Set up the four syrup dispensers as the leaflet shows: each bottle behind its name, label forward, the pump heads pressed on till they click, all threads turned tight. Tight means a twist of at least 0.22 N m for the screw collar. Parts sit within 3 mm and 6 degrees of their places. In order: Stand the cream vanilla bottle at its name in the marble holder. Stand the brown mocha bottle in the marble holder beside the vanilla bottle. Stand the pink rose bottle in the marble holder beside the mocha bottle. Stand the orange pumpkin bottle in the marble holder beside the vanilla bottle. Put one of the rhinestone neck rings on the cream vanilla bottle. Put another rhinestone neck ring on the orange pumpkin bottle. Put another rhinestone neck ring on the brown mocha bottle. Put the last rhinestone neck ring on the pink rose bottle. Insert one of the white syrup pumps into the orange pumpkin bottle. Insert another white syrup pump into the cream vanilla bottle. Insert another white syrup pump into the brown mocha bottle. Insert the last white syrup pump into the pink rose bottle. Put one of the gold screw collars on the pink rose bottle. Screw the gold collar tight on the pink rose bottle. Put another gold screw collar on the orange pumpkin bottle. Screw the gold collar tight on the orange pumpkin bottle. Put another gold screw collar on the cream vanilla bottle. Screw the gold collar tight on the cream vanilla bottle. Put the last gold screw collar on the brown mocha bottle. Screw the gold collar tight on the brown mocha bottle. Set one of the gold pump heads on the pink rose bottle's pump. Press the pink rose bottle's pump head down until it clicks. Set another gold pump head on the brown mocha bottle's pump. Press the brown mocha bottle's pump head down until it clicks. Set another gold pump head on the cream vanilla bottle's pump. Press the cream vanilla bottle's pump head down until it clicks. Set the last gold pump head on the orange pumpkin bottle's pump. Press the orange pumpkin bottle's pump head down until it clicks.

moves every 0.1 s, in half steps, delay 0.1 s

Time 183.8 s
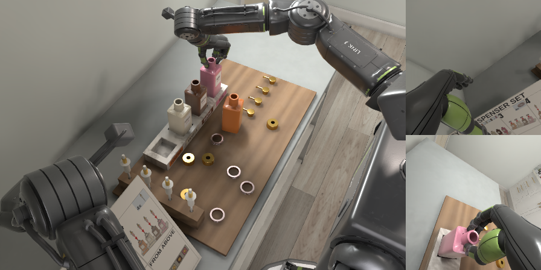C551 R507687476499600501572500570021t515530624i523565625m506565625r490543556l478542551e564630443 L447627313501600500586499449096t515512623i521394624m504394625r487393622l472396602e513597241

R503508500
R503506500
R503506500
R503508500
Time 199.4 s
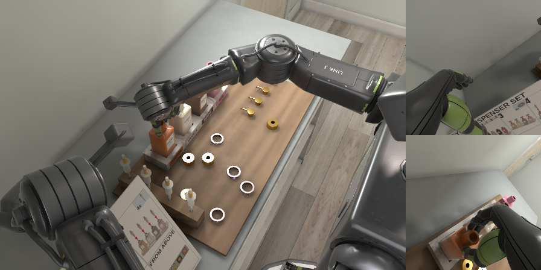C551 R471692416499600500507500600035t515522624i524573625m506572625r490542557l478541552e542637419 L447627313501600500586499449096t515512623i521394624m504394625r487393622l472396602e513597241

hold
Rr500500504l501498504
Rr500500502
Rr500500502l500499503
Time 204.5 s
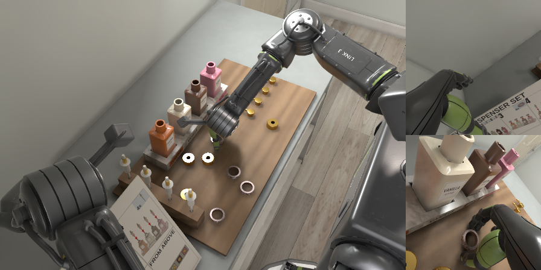C551 R510721428500600500504500600050t515514624i524579625m507580625r490541566l478539559e563638444 L447627313501600500586499449096t515512623i521394624m504394625r487393622l472396602e513597241

R504500501t500511500i500489500m500488500
Rt500501500i499500500m500499499
Rt501506498i499499499m499498498r500500498l501501498
Rt501509498i499498499m499497498r500500497
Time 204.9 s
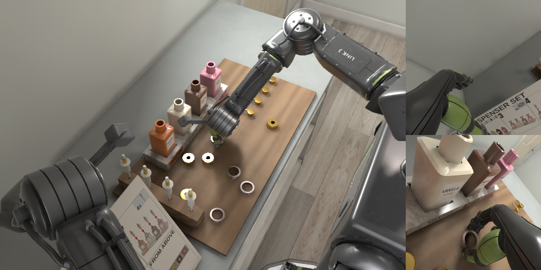C551 R510721429500600500504500600034t515522625i524569626m507571626r490541566l478539559e563638444 L447627313501600500586499449096t515512623i521394624m504394625r487393622l472396602e513597241

Rl501501497
Rt500509498i500494499m500494499r500500497
Rr500500497l500500498
R503496500l500500498
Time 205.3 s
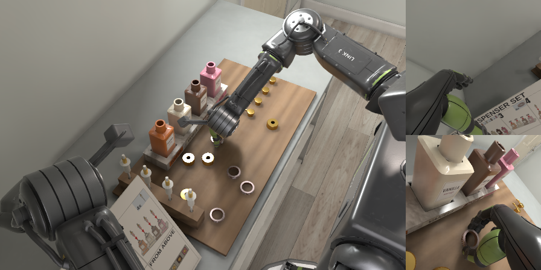C551 R510722429500600500504500600033t515524624i524570625m506572625r490541562l479540556e563638444 L447627313501600500586499449096t515512623i521394624m504394625r487393622l472396602e513597241

R503478500500494500500r500500497l500500498
R501454501500488500500
R501428501500476500500r500501497l500501498
R503410500500466500500e539444517
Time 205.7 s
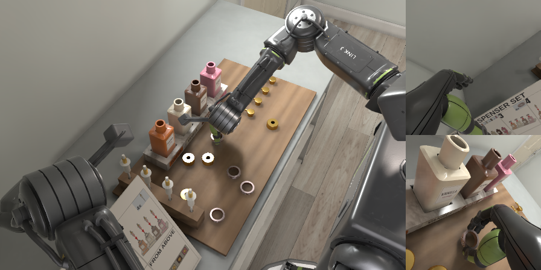C551 R510717429500600500500500600032t515523624i524569625m506571625r490541559l479540554e564635445 L447627313501600500586499449096t515512623i521394624m504394625r487393622l472396602e513597241

R501402501499460501500e546438516
R494404503499458501500r500501498l500501498e550442514
R479408508500456500500
R461416512500454500500
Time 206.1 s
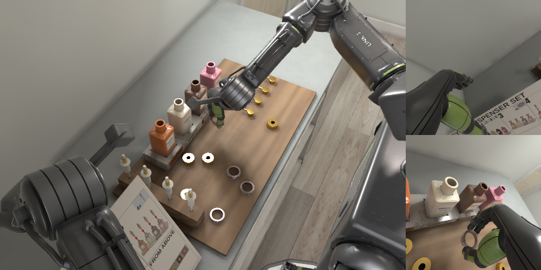C551 R509696429500600500471500596032t515523624i524569625m506571625r490542557l478541552e574622449 L447627313501600500586499449096t515512623i521394624m504394625r487393622l472396602e513597241

R440430517500454500500
R424448522500456500500
R419460522499460501500e484496491
R423468520499464501500e478500488
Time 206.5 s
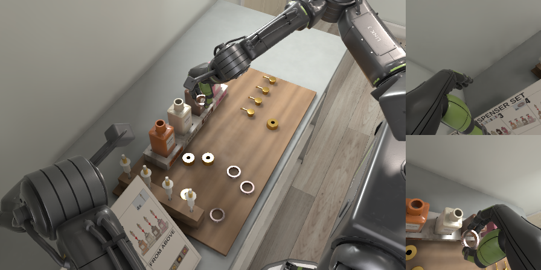C551 R497681432501600500440500580032t515523624i524569625m506571625r490542556l478542551e578618449 L447627313501600500586499449096t515512623i521394624m504394625r487393622l472396602e513597241

R444476516501472501500e481504491
R466486509501482501500e486506495
R485492505500492503500
hold
